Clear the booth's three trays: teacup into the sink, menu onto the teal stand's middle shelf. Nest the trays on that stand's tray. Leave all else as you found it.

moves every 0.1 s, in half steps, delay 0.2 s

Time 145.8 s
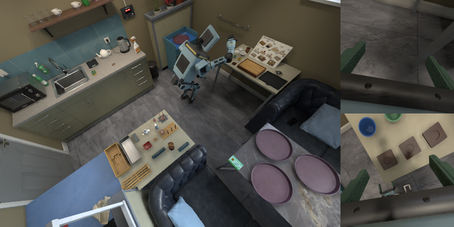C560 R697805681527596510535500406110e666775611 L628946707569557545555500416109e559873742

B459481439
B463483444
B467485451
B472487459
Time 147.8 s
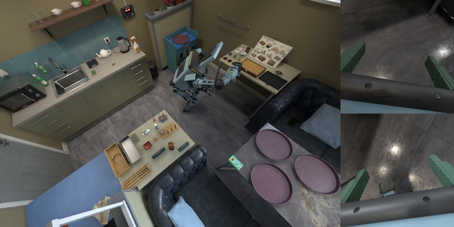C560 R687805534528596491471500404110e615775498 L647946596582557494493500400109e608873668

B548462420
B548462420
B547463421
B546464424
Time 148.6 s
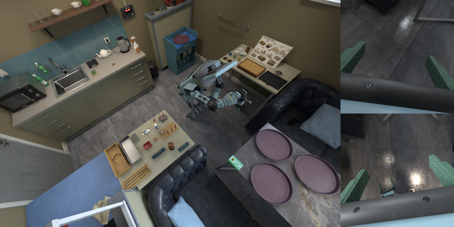C560 R665805429521596480431500428110e584775429 L658947502570557458449500414109e656873583

B529479453
B524483462
B518487471
B512491480
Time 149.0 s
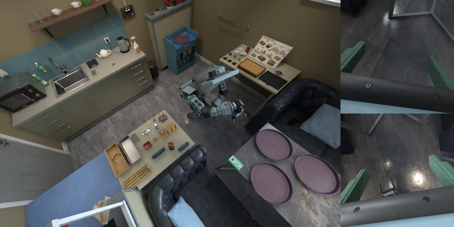C560 R647805397518596477420500440110e566775409 L652947470563557447436500423109e662873549

B506496490
hold
hold
hold
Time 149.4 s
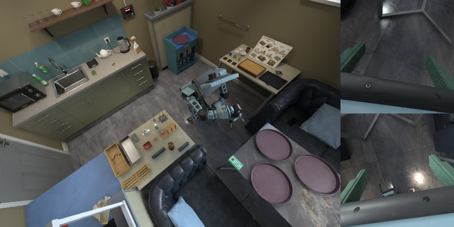C560 R640805387516596476417500444110e558775402 L649947461560557444432500427109e663873535

hold
hold
hold
R502502501500500500460 L502498501
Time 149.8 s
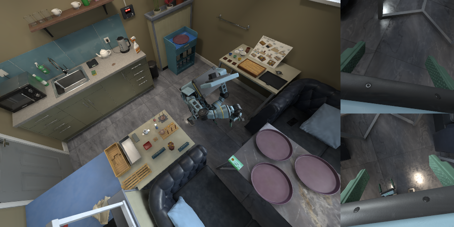C560 R640805388516596476417500444110e558775402 L649946461560557444432500427109e664873536

R507510498498500499460 L510494497
R516522497495500496460 L524488493502502501500
R534542495491500495460 L546476491501504503500
R548560491488502492460 L566464487503504503500
R558574491484502490473 L581456482503504503500e571458510
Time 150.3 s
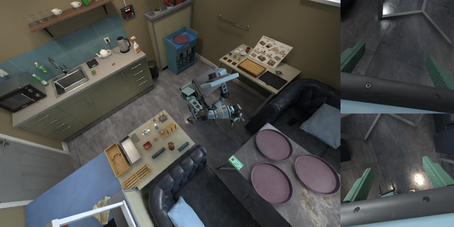C560 R642807388517595474417500444081e559776402 L651945460560557444431500427109e666872536

R563580490483502488500 L585454481503506503500e573452509
R563582490481502487500 L587452482505506504500
R563582488481502487500 L590450481505506504500
R561574490483500488500e539538516 L588448480503506503500
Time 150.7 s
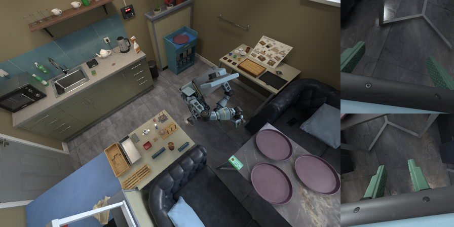C560 R654822386523590464416500445040e565784403 L668936457556560443429500430109e680864538

R554566491486500491500e534532518 L586446479503506503500
R538548494490500492500e529526514 L584444479505506504500
R522530497493500495500e514514509 L579440479504506506500
R510512497e507506505 L578434479505504504500
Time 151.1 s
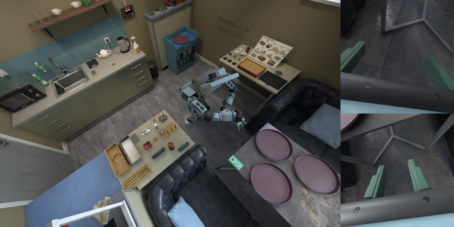C560 R667838383529583453416500446040e574792407 L687925453552563443426500433109e693852542

R504502499499500497500 L574432477505504504460
R500500500 L570430476505506504460e535438504
L567424477505506504460e534436501
L561420477505506504460e528438499
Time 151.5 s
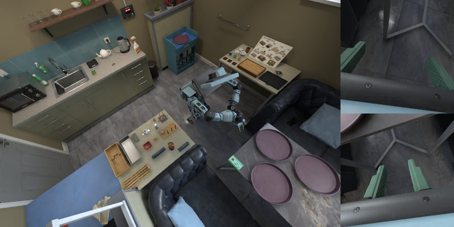C560 R670842383531581450416500446040e576795408 L704911448548567443423501436103e702840544

L555420475504504506466e524438498
L554416474507504505500e519442494
L549414475507504505500e515446493
L545410475507504505500e513444492
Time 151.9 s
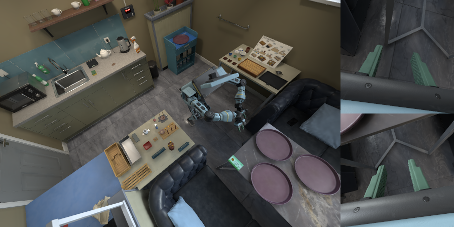C560 R670842383532581450416500446040e576794408 L716896444544570444421500439052e708826544

L543410475507504505500e510446489
L543410475507506505500e507450486
L541410474506506506500e505452480
L541410474504504506500e502456475
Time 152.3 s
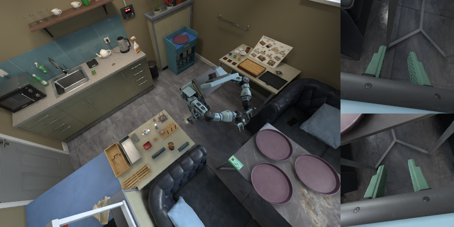C560 R670842383532581450416500447040e576795408 L728875437539575446419501442040e711814542

L541410474505504504500e499460472
L540416478508504503500e497460473
L535426480505504504500e495464471
L524446485503502503500
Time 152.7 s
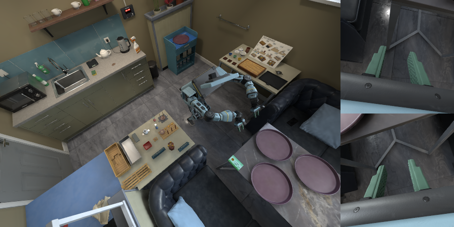C560 R670842383532581450416500447040e576795408 L737855432534579448417500445040e712804537

L516466491502502501500
L508486494
hold
hold
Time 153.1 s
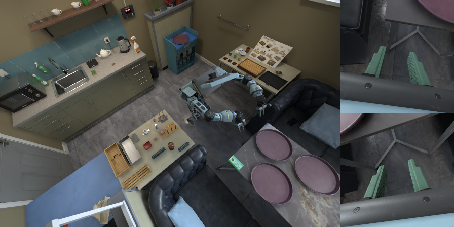C560 R670842383532581450416500447040e576794408 L742843429531581450415500447040e711799532

hold
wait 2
L501502503
hold
hold
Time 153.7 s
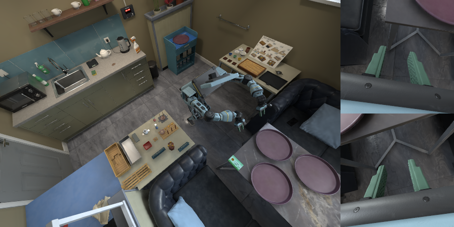C560 R670842383532581450416500446040e576794408 L743842428532581450415500447040e711799532

hold
B501500500
B506501500
B513501500
B520501500
B527502500
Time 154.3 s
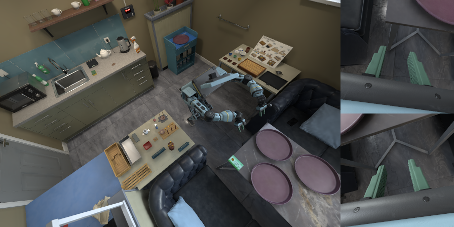C560 R670842382532581450416500446040e577794407 L743842428532581450415500447040e711799531

B533502500
B539503500
L501502498 B544503500
B549503500
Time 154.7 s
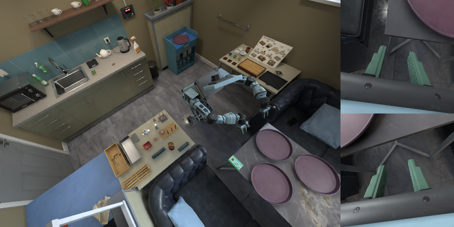C560 R678842374532581450416500447040e584794399 L751842420532581450415500447040e719799523

B555504500
B559504500
B562504500
B566505501
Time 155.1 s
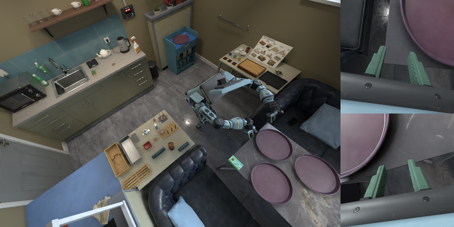C560 R691842358532581450416500447040e598794383 L764842404532581450415500447040e733799507

B569505501
B570505500
B571505500
B572505500
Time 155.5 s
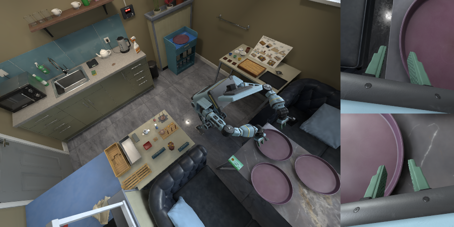C560 R711842337532581450416500446040e617794361 L784842383532581450415500447040e752799486

B572505500
B572505500
B571504500
B569504500
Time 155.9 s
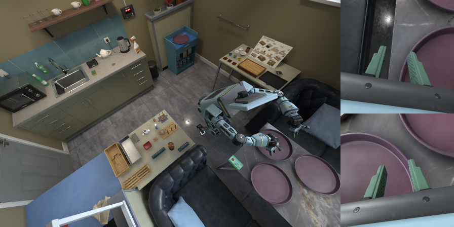C560 R729842316532581450416500446040e638794338 L802842362532581450415500447040e772799462

B566505500
B562505500
B559504500
B555503500
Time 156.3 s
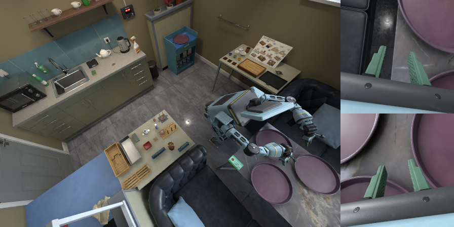C560 R751842290532581451416500446040e658794315 L824842336532581450415500447040e792799439

B551503500
B545503500
B539503500
B533503500
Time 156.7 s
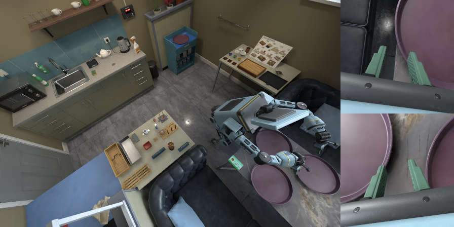C560 R768842271532581451416500446040e674794296 L841843317532581450415500447040e808799421

B527502500
B521501500
B515501500
B508501500
